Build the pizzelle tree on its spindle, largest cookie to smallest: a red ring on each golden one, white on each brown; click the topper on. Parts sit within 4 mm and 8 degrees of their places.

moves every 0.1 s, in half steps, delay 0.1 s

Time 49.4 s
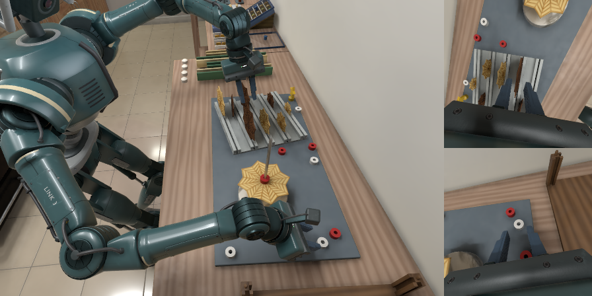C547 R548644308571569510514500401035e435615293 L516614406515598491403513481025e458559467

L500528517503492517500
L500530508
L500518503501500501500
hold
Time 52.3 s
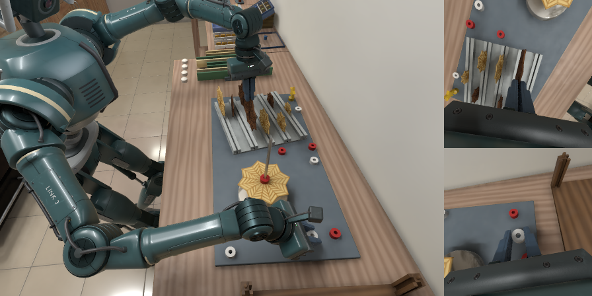C547 R547642310570569515521500402023e436615294 L517613408507599493403506476004e459562463

R437406525500464500500 L505454469494514466500
R437406525500464500500 L507466467494514466500
R438404526501466501500 L505472466494514466500
R440402525501468501500 L504472465494514463500
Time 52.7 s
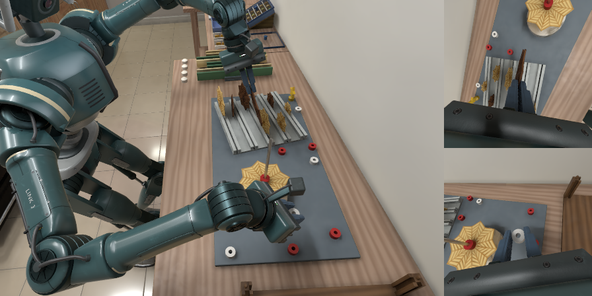C547 R534622315565569532544499410023e429608286 L518604401530595487405528485004e456554467

R438402523500468500500 L502474466494516463500
R438402523500468500500 L504472467494516466500
R439402522500468500500 L504472467494514466500e486476509
R439402522500470500500 L504472467494514466500
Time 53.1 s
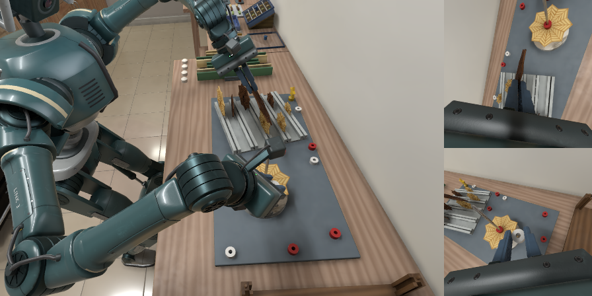C547 R521602320556569545563500422023e426601282 L519598394551583479414551493004e454550470

R441404521500472500500 L500474466494514466500
R445412519500476500500 L499476463494514466500
R458432515501480501500 L499478460494516466500
R470452510501486501500 L499480458494516466500
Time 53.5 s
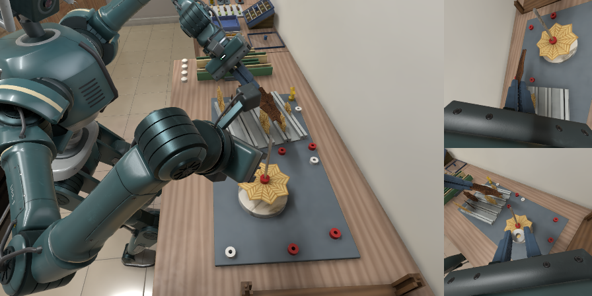C547 R509583324547569555576499435023e428595282 L519593386568567470429571499004e451546471

R486476506 L499484455494514466500e497492486
L497486452494514466500e500498480
R500500500 L495488448495516465500e505508480
L495490448495516465500
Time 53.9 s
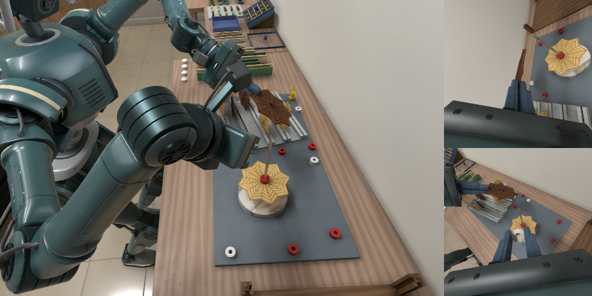C547 R506578325544569557579500439023e430593283 L519589377578547459449586502004e451545468

L495492445492516465500
L492494442492514465500
L492498439494514463500
L491500438494514463500e519546466
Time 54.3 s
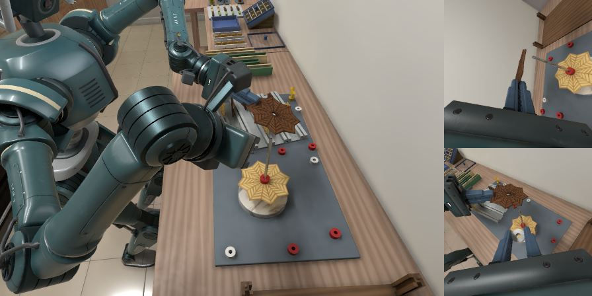C547 R506578325544569557579500439023e430593283 L517588365582525449473596503004e454551463

L491506441494514466500
L491512446494514469500
L494524460497510477500
L497528477498506487500
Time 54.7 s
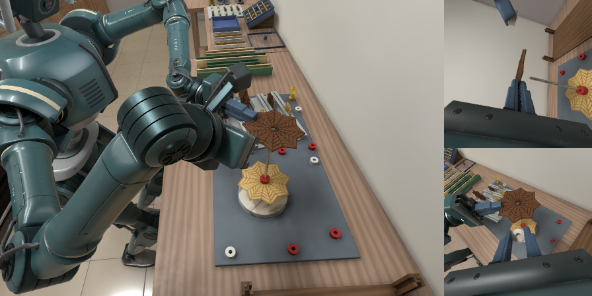C547 R506578325544569557579500439023e430593283 L516590353580504440496600500004e458562456

L498520490498502493500
hold
hold
hold
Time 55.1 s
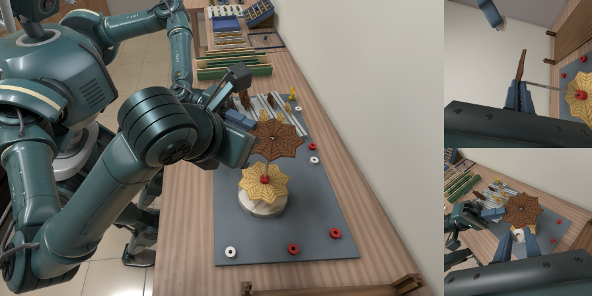C547 R506578325544569557579500439023e430593283 L515593351579500439500600499004e460568454

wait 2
L500502506
L500504508
L502506510
L502506510
